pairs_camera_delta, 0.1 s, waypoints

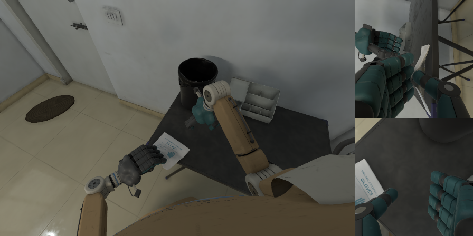R 115 25 782, -8 43 90, 91 -34 25, 69, tips 0 -49 180, 43 46 184, 14 46 184, -14 46 184, -43 46 184. L -96 183 730, 81 -36 47, -5 75 66, 0, tips 0 11 180, 43 -10 184, 14 -10 184, -14 -10 184, -43 -10 183. Camera 1498, 0 -59 -81

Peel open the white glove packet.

R: position x=+0 y=+0 z=+0 rotation rx=-0.3 ry=-0.1 rz=-0.4 grip=+1 thumb thumb_x=+0 thumb_y=+0 thumb_z=+0 index index_x=+0 index_y=+0 index_z=+0 middle middle_x=+0 middle_y=+0 middle_z=+0 ring ring_x=+0 ring_y=+0 ring_z=+0 little little_x=+0 little_y=+0 little_z=+0 | L: position x=-3 y=-12 z=-12 rotation rx=-9.7 ry=+4.5 rz=-5.6 thumb thumb_x=+0 thumb_y=-26 thumb_z=-15 index index_x=+0 index_y=+12 index_z=-5 middle middle_x=+0 middle_y=+12 middle_z=-5 ring ring_x=+0 ring_y=+12 ring_z=-5 little little_x=+0 little_y=+12 little_z=-5
